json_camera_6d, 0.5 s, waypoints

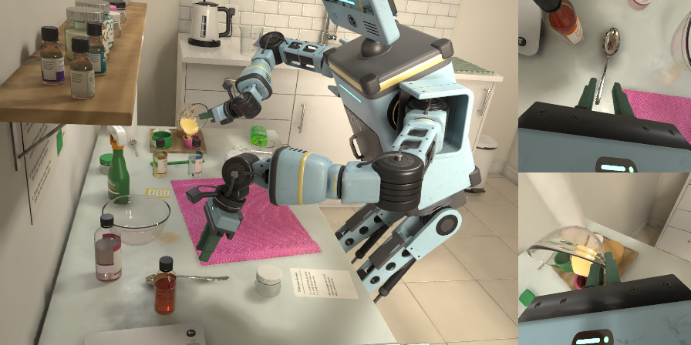R -201 -207 1783, -79 10 60, 53 -36 76, 6. L -123 173 1084, -43 85 31, -26 -44 86, 30. Base. Camera 714, 10 -90 -43
{"right": {"position": [-0.201, -0.207, 1.783], "rotation": [-0.295, -0.926, -0.235, 0.534, -0.364, 0.763], "gripper": 0.006}, "left": {"position": [-0.123, 0.173, 1.084], "rotation": [-0.867, -0.285, -0.408, -0.257, -0.444, 0.858], "gripper": 0.030}, "base": [0.000, 0.000, 0.000]}

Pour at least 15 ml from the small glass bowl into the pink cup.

{"right": {"position": [-0.198, -0.206, 1.779], "rotation": [-0.239, -0.923, -0.301, 0.541, -0.384, 0.748], "gripper": 0.000}, "left": {"position": [-0.123, 0.173, 1.084], "rotation": [-0.870, -0.282, -0.405, -0.256, -0.444, 0.858], "gripper": 0.030}, "base": [0.000, 0.000, 0.000]}
